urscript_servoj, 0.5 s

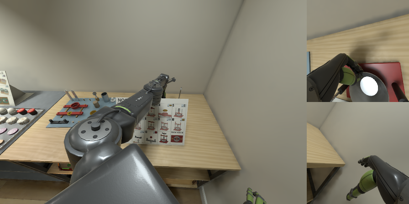R joints 26 47 -90 129 -47 -85 96, 368 -135 72, 58 0 -81, 81 -2 58, 96, tips 15 -12 123, 21 106 124, 4 106 125, -13 107 122, -28 104 102. L joints 73 31 -86 2 89 -75 52, 542 513 51, -13 -53 -84, -9 -84 54, 0, tips 16 -39 124, 25 -49 125, 6 -52 125, -10 -43 56, -22 -42 51. Torso joints 452. Base. Head 51 43. Camera 75 66 647, 46 57 -68, 78 -63 0
servoj([0.4512, 0.8144, -1.5663, 2.2543, -0.8203, -1.4902, 1.6754]) # right
rq_move(0) # right
set_thumb([0.015, -0.012, 0.123]) # right
set_index([0.021, 0.106, 0.124]) # right
set_middle([0.004, 0.106, 0.125]) # right
set_ring([-0.013, 0.107, 0.122]) # right
set_little([-0.028, 0.104, 0.102]) # right
servoj([1.2664, 0.5482, -1.5026, 0.0295, 1.5582, -1.3140, 0.9075]) # left
rq_move(255) # left
set_thumb([0.016, -0.039, 0.124]) # left
set_index([0.025, -0.049, 0.125]) # left
set_middle([0.006, -0.052, 0.125]) # left
set_ring([-0.010, -0.043, 0.056]) # left
set_little([-0.022, -0.042, 0.051]) # left
set_torso([0.452])
set_base([0.000, 0.000, 0.0000])
set_head([0.8951, 0.7423])

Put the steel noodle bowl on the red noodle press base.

servoj([0.4512, 0.8140, -1.5662, 2.2578, -0.8199, -1.4926, 1.6723]) # right
servoj([1.2589, 0.6831, -1.4724, 0.3164, 1.4761, -1.3032, 1.0714]) # left
set_thumb([0.022, -0.057, 0.117]) # left
set_index([0.021, -0.038, 0.120]) # left
set_middle([0.006, -0.047, 0.123]) # left
set_little([-0.021, -0.042, 0.051]) # left
set_torso([0.451])
set_base([0.000, 0.000, -0.0001])
set_head([0.8922, 0.7409])
